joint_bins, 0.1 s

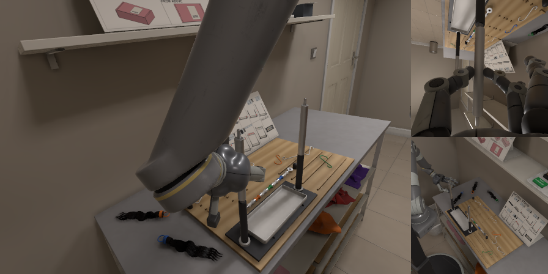R joints -49 51 -8 100 -64 87 39, 492 139 292, 8 -83 -55, 100 8 2, 15, tips 0 -21 176, 30 95 177, 0 17 178, -30 94 176. Torso joints 989. Base. Camera 314 541 588, 49 -76 -42, -86 -49 -12

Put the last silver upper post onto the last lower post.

128 129 128 127 128 127 129 0 128 128 128 128 128 128 128 128 128 128 128 128 128 128 128 128
